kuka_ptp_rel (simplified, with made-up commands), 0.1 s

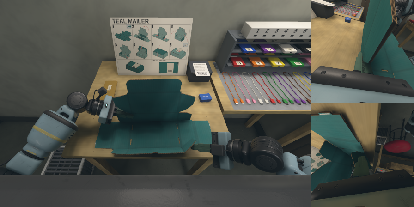R joints 13 55 -25 135 63 -47 123, 332 -151 886, 32 72 -62, -90 3 -43, 0. L joints 43 32 -29 92 100 -71 -70, 469 106 898, 0 -92 -40, -100 0 1, 3. Torso joints 469. Base. Head 0 52. Camera 147 0 1381, 62 0 -78, 0 -100 0

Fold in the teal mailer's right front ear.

R: PTP_REL {A1 2.80, A2 -3.73, A3 -1.83, A4 0.91, A5 -3.86, A6 -5.42, A7 6.05}
L: PTP_REL {A1 -0.02, A2 0.02, A3 -0.01, A4 0.09, A5 -0.03, A6 0.03, A7 0.05}
L: GRIP(1.4)
